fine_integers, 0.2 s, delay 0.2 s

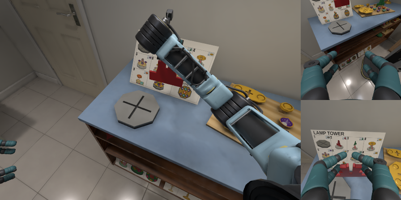R 603 -227 1121, 66 -49 -57, -60 -80 0, 10, tips 19 -16 128, 19 10 126, -19 31 131, -19 -32 131. L 364 325 992, 21 -79 -58, -96 -26 0, 64, tips 19 40 131, 19 -40 131, -19 -40 131, -19 40 131. Base. Head -15 49. Camera 128 -19 1409, 63 -17 -76, -27 -96 0
60305,-22724,112132,24243,-7970,12627,977,1857,-1632,12797,1857,965,12605,-1857,3126,13124,-1857,-3171,13124,36400,32507,99203,18913,-14447,9806,6384,1857,4030,13133,1857,-3973,13107,-1857,-3973,13107,-1857,3974,13107,0,0,0,-2700,8601

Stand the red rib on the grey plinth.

59380,-12306,105915,23999,-8446,12496,967,1856,-1576,12769,1857,872,12547,-1857,888,12545,-1857,-850,12549,36387,32534,99196,18914,-14445,9798,6406,1857,4055,13063,1857,-3976,13106,-1857,-3976,13106,-1857,3973,13107,-8,-3,1,-2700,8601
